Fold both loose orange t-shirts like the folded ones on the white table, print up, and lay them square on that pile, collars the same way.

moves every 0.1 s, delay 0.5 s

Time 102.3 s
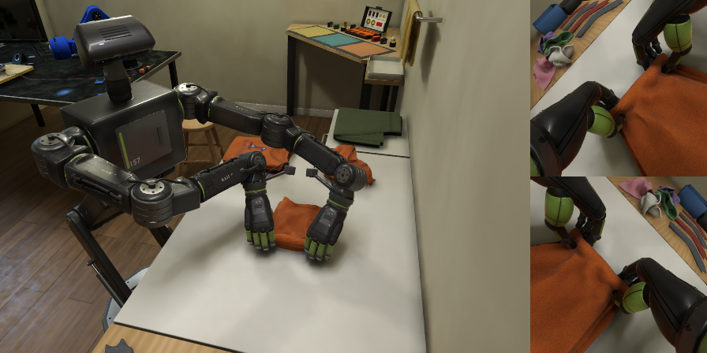C535 R499686450511599511508511401006t517542620i521563624m504564624r487563621l472565610e433630420 L531687441496599516559490580006t517458620i521437624m504436624r487437622l472435610e506633510

R499499503i499484495m500493498r500498500l500498500 L500500503t501483493i500515495r500502499
R499500502t501517492m501493497r500498500 L500500502t501482492i500516495m501507498r500503499l500502500
Rt501518492i499482494m501492497r500497500l500498500 Lm500508498l500502500
Li499517494r500503500
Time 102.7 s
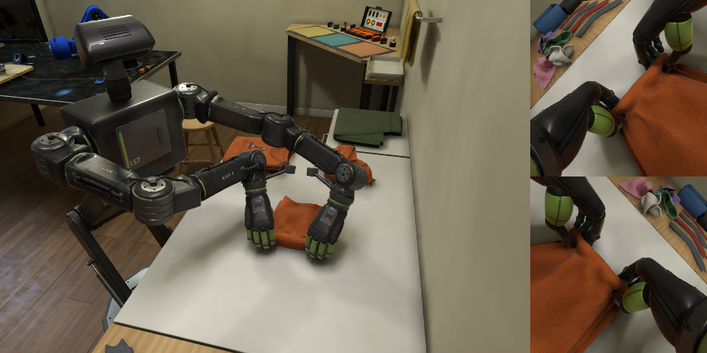C535 R499686451511599511508510401004t518543620i521563625m504562624r487560621l472562610e434630422 L531687442496599516559490580004t518457620i520438625m504438624r487440622l472438610e506633512

Rm500492497 Lt501481491m500509497l500502500
R499498500t501519491m500491497r501498500l501499500 L499498501i499518494r500503500
R499496500i499481494 L499496501
R499493500l500499500 L499493502t501480491
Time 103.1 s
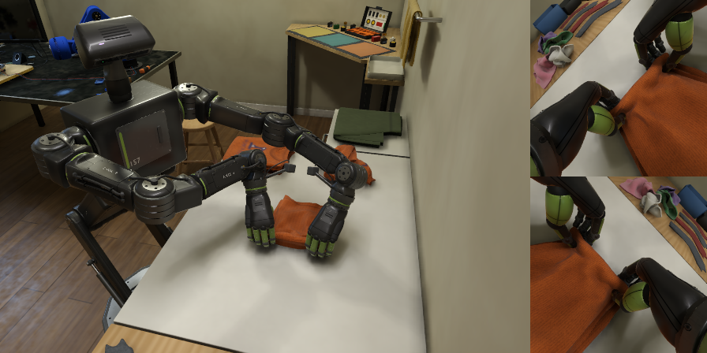C535 R499686452511599511508510401004t518543621i521563625m504562625r487559622l472560610e434630422 L532687443496599516559490580004t518457621i521438625m504438625r487441622l472440610e507633512

R499490501r500498499l500499500 L499490502m501509496l500501500
R499486502t501521490i498481493m501491497r500498499l500498500 L499486502t501479490i498518493r501502500
R499483503r500498500 L499483503i498519493l500502500
R500481505r500498500 L500481504
R501481506t501522489i499480492m500491496r500498500 L500480506t501479490m500509496e504488503
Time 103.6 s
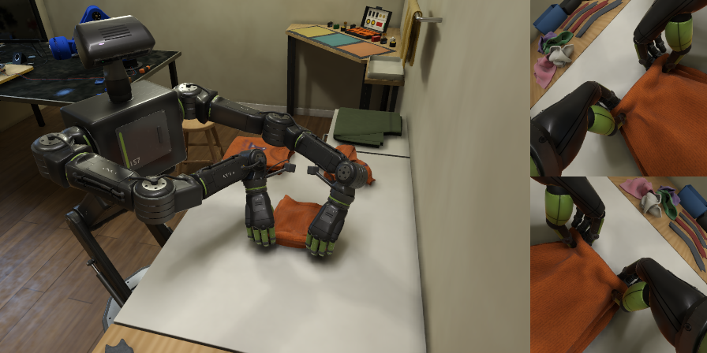C535 R499686452511599511508511401004t518543621i522563626m504561625r488557622l473558610e434629422 L532686443496599516559490580003t518457621i522438626m504440625r487444622l472442610e507632512

R501483506l500499500 L500482507
R500485506 L500484506
R499491504 L500491504r500501499
R499496501 Lt501478490
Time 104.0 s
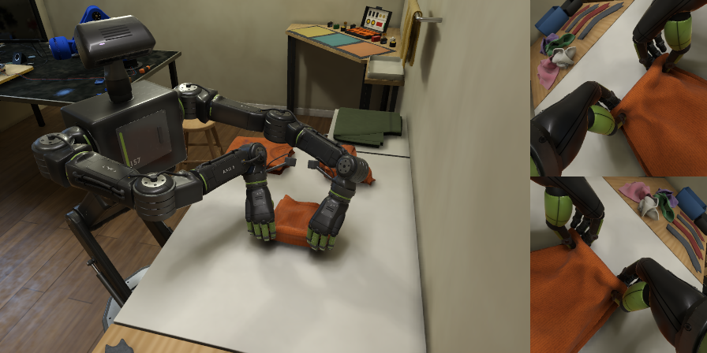C535 R499681453511599511508511401003t518542622i521562626m504560625r488556622l473556610e435627422 L532681444496599516559489580003t518457621i521438626m504440625r488445622l472444610e508630514

hold
Lm501509496r500501500
Lt501478489i499520492m501510496r500502500
hold
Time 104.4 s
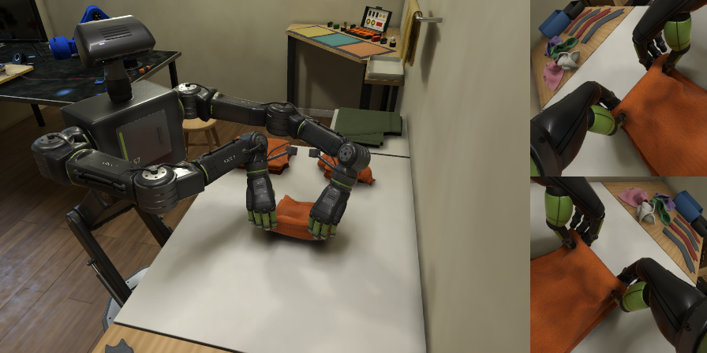C535 R500674456511599511509510401003t518542622i521562626m504560625r488555622l472555610e436623424 L533674447496599516559490580003t518457622i521439626m503440625r488445622l472445610e509626517

hold
Ll500501500
hold
hold
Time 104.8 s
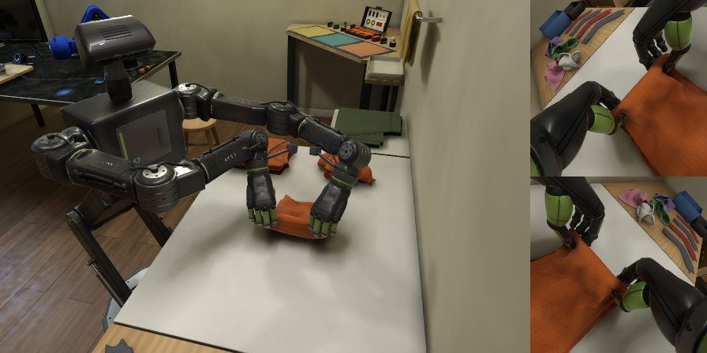C535 R500673456511599511509511401003t518542622i521562626m504560625r488555622l472555610e436623425 L533674447496599516559490580003t518457622i520438626m504440625r487446622l472445610e509626517

L498498500
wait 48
R499495502e502493502 L499496503
R500492505499500500500e502487506 L500492505499500500500
R501487508e504482510 L501487508
R501484510498500500500 L501485510498500500500
R501481510498500500500 L501481510498500501500
R501480510498500501500 L502480511498500501500
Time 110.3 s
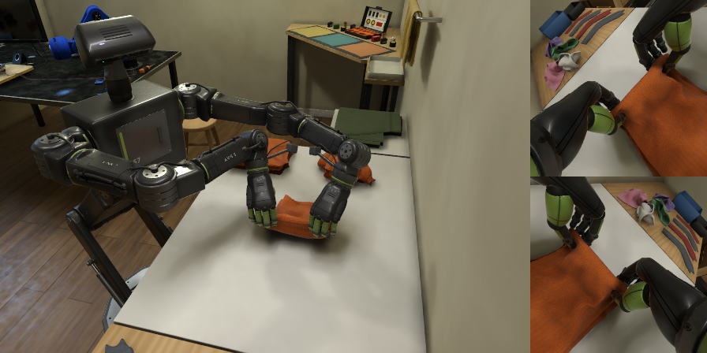C535 R500673456511599512509511401003t518542622i521562626m504559625r488555622l472555610e436622425 L533673447496599516559489580003t517457622i520438626m504440625r487446622l472446610e510626518

R501480510498500501500e504483515 L501480510498500500500
R501480510498500500500e503479515 L501479510498500500500
R501479508498500500500e502481514 L501479508498500501500
R500479507498500500500 L501480508498500501500
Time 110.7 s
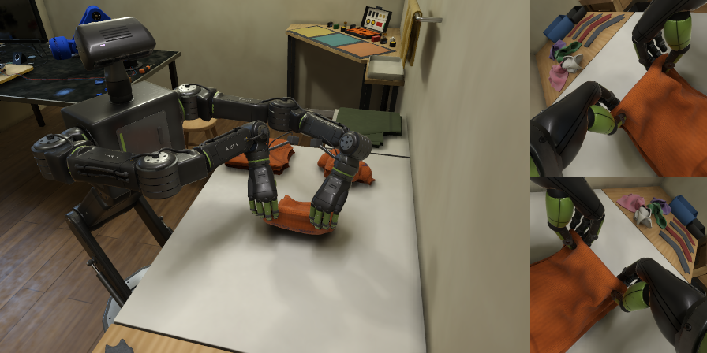C535 R501668460511599509508508401003t518542622i521562626m504559625r488555622l472555610e438617428 L534669450496599513559492580003t517457622i520438626m504440625r487446622l472446610e511625521

R500478506498500500500 L500479507498500501500
R500479506497499501500e500485514 L500479506498499500500
R500479505497499501500e499480515 L501479506498498500500
R500479504498498500500e499482512 L500478507497498501500
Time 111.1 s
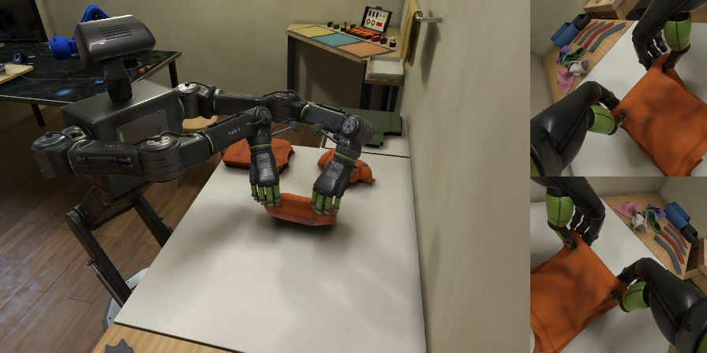C535 R502660464510599506509505401003t518542622i521562626m504559625r488555622l472555610e439610434 L535660455495599510559495580003t517457622i520438626m504440625r487446622l472446610e512622526

R500479503498498500500 L500478507497498501500
R499479502498497500500 L500479506498498500500
R499479501498497500500 L500479504498497500500
R498479499498497500500 L500480503499496500500
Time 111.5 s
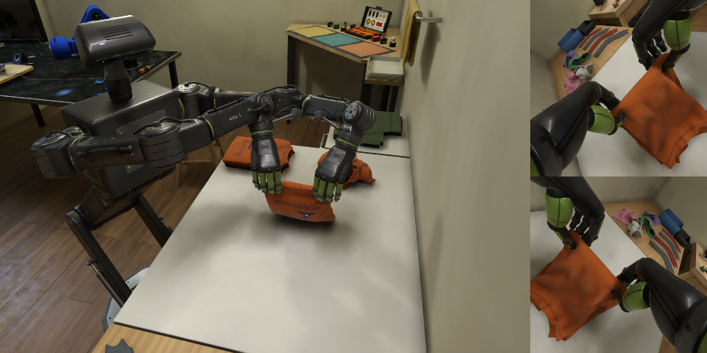C535 R503651466509600503509502400003t518542622i521562626m504559625r488555622l472555610e439604439 L536652457494600507559498581003t517457622i520438626m504440625r487446622l472446610e513619529

R498480498498496500500e495485503 L499480503499496501500
R498480496499495500500e492480501 L499479503499495500500
R497479494499493500500 L498479502499493500500
R496479491499492500500 L498480501499492500500e499490508
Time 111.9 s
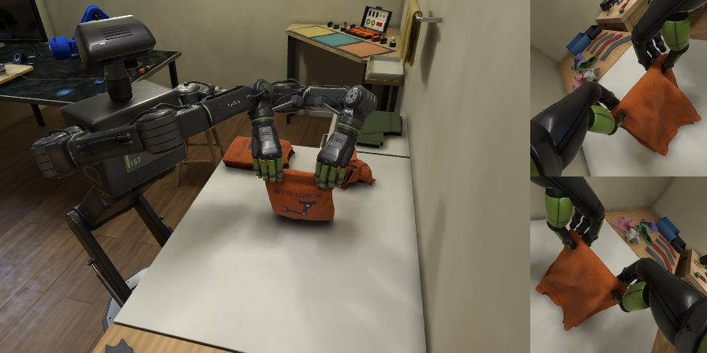C535 R503643468508600500513499401003t518543622i521562626m504559625r488555622l472555610e438597443 L537643460493600503556501583003t517457622i520438626m504440626r487446622l472446610e513616533

R496480489499491500500 L498481500500491500500
R497482488500490500500 L497482501500490500500
R497484487500489500500 L496484500500489500500
R496486486500490500500 L497486499500489500500
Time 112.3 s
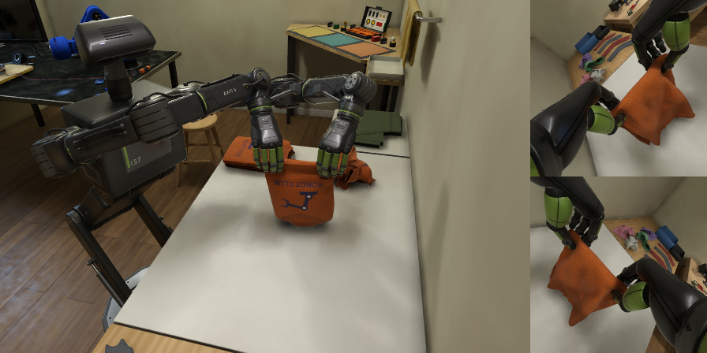C535 R503634467508600498519497402003t518543622i521562626m504559625r488555622l472555610e436591443 L537635461492600501550503587003t517457622i520438626m504440626r487446622l472446610e513613535

R496488484500490500500 L496488496500490500500
R496490481500489500500 L495490494500490500500
R496491477501489500500 L494490490500489499500
R495492473501489500500 L493491487501488500500
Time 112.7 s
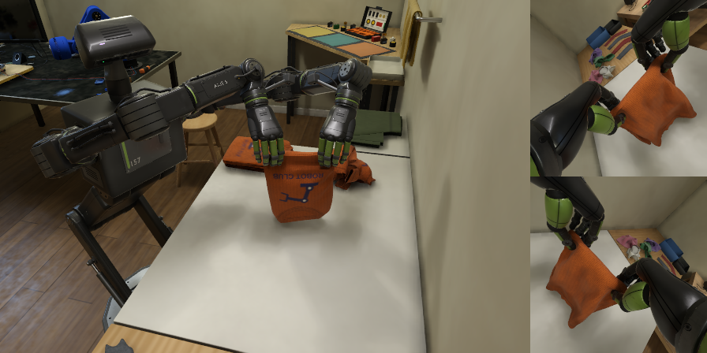C535 R502626461508600499535496406003t519543622i521562626m504559625r488554622l472555610e431585436 L536627461492600499535504593003t517457622i520438626m504440626r487446622l472446610e513608539

R495492471501489500500e483499472 L492492485501488500500
R495492469501489500500 L491492483501489500500
R495493469501488500500 L491493483501489500500
R495495469501488500500 L491495483501488500500
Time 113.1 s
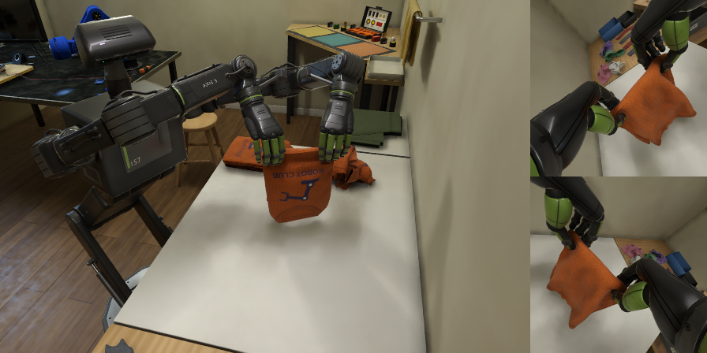C535 R501622455508600500548496412003t519543622i521562626m504559625r488554622l472555610e428584429 L535623459492600498522504597003t517457622i520438626m504440626r487446622l472446610e513607541

R495495469501489500500 L491495483501488500500
R496496470501489500500 L490495483501489500500
R496497471501489500500 L490496483501489500500
R496497472501489501500 L490497483501489500500
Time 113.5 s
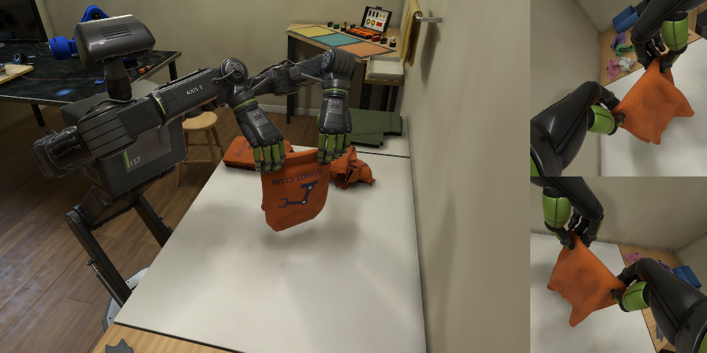C535 R500619442507600503562498421003t520543622i521562626m504559625r488554622l472555610e420584417 L532620452492600498506502600003t516457622i520438626m504440626r487446622l472446610e512604540

R496497472501490501500 L490497483501489500500e495489490
R497497472501490500500 L490497484501489500500e495489488
R496498472501490500500 L489497483501490500500e495492487
R496497471500490500500 L489497482500490500500
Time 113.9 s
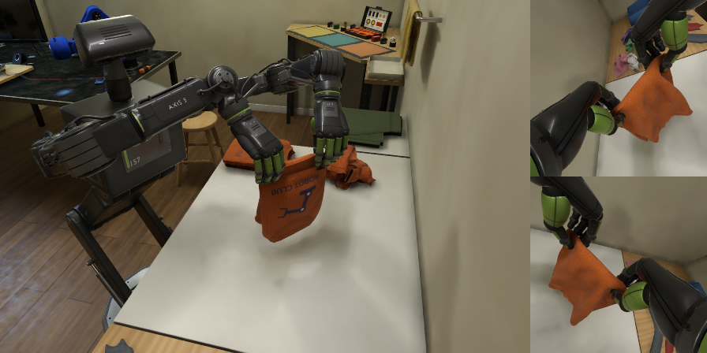C535 R498618428506600506576499435002t520543622i521562626m504558625r488554622l472555610e411588404 L528618444492600498486501599003t516457622i520438626m504440626r487446622l472446610e511601535

R497498471500490500500 L489497482500489501500
R497499472501490501500 L489498482501489501500
R497498474501491501500 L490498483501491500500
R497499478500491500500 L491498485500492500500
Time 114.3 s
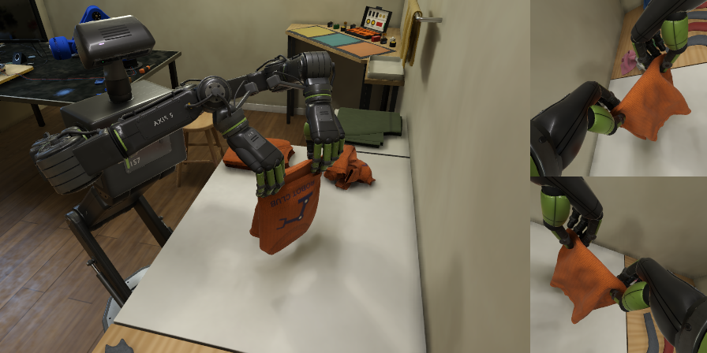C535 R498617418504600508584501446002t521543622i521562626m504558625r488554622l472555610e407591400 L525618438492600498472499596003t516457622i520438626m504440626r487446622l472446610e509597532

R498499483500493500500 L493499489500493500500
R498499488500496500500 L494499492500495500500
R498499494500498500500
Rr500499500
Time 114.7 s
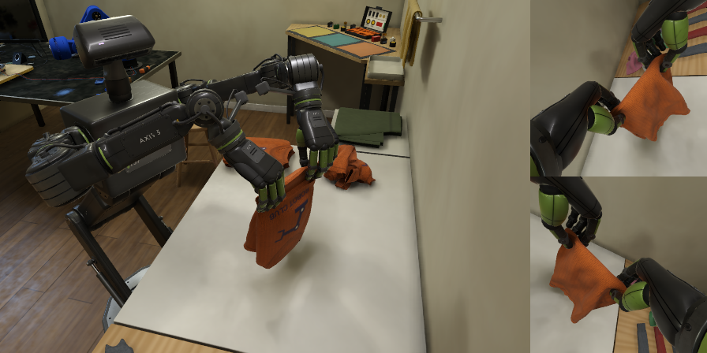C535 R497616406502600509591502459002t521543622i521562626m504558625r488554622l472555610e404595395 L521617430491600498458498591003t516457622i520438626m504440626r487446622l472446610e507594525

hold
hold
hold
hold
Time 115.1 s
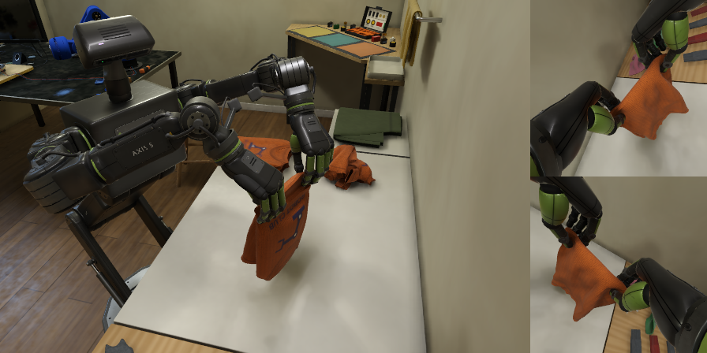C535 R496616399501600509594502467002t521543621i521562626m504558625r488554622l472555610e403597394 L518617425491600497451498587003t516457622i520438626m504440626r487446622l472446610e505593520

hold
L499499501
hold
hold
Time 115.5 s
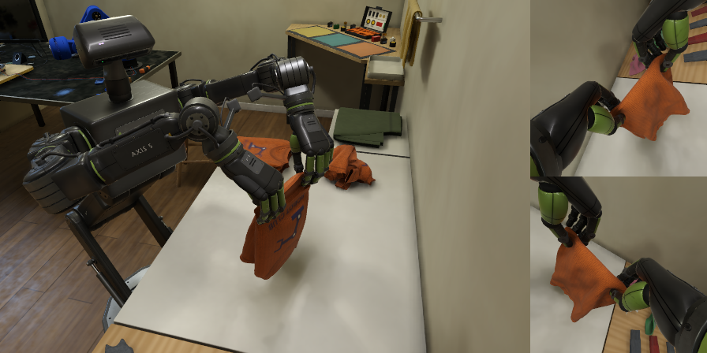C535 R496616398501600509595502468002t521543621i521562626m504558625r488553622l472555610e402598394 L518617425491600497451498587003t516457622i520438626m504440626r487446622l472446610e505593520

hold
hold
hold
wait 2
B499501501
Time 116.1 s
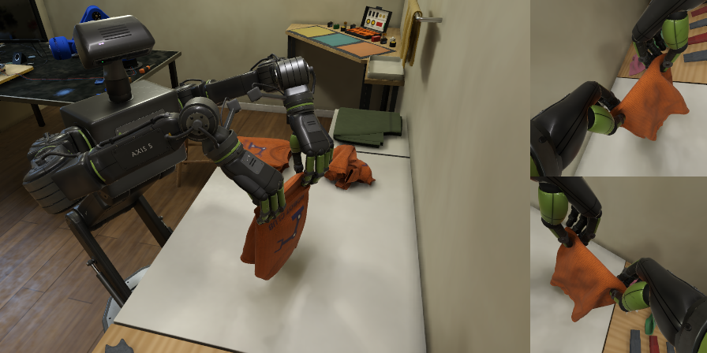C535 R496616398501600509595502468002t521543621i521562626m504558625r488553622l472555610e402598394 L518617425491600497451498587003t516457622i520438626m504440626r487446622l472446610e505593520

B495505504
B488511510
B480518516
B473525522
B467531526
B462536531
B457540535
B453542537
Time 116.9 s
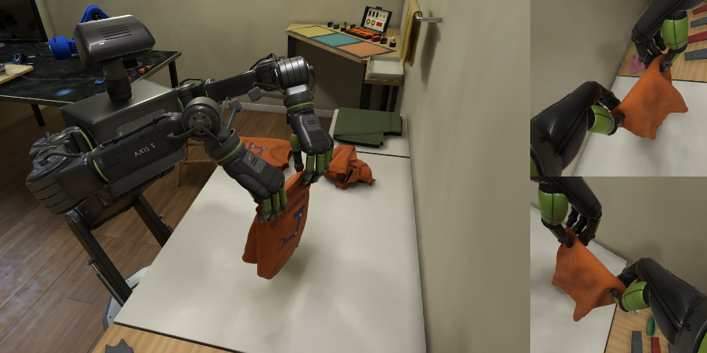C535 R497617402501599510595502469002t521543621i521562626m504558625r488553622l472555610e403598397 L518618428491600498450497586003t516457622i520438626m504440626r487446622l472446610e504592525

B451544539
B449546541
R499498501 B448546541
B449546541
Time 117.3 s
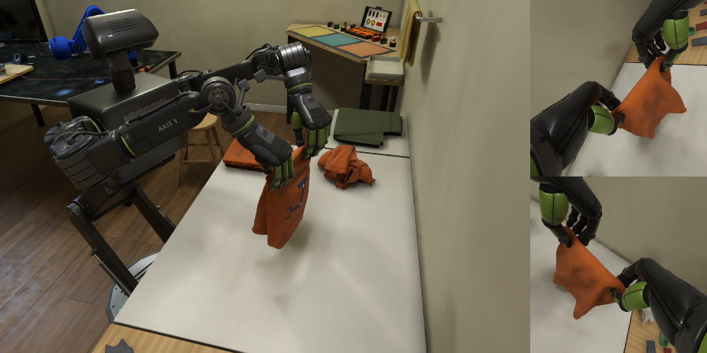C535 R502616430500600509597502476002t522543621i521562626m504558625r488553622l472555610e409597416 L522617458491600496443498582003t516457622i520438626m504440626r487446622l472446610e500592552

B451545539
B454542537
B457539534
B462534531
